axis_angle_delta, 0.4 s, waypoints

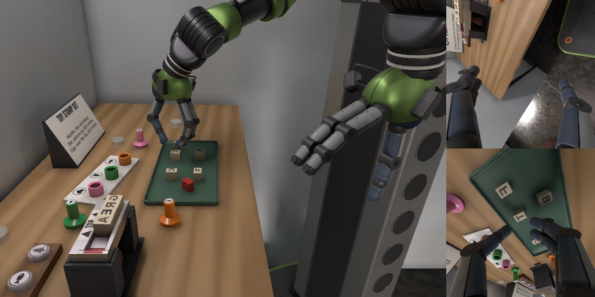R 311 -168 63, 7 15 -99, -69 72 6, 29, tips 0 -24 145, 12 23 146, -12 23 147. L 188 222 157, 51 0 -86, -86 0 -51, 126, tips 0 75 145, 12 -74 147, -12 -74 147. Base. Camera 476 485 370, -36 -82 -44, -92 39 2

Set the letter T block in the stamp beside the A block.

right position: -0.1 -0.1 -2.5; rotation: 0.35 -0.61 0.71 0.7; gripper: 3.0; thumb: 0.0 0.0 0.0; index: 0.0 0.0 0.0; middle: 0.0 0.0 0.0
left rotation: -0.59 0.81 -0.02 0.1
base: 0.0 0.0 0.0
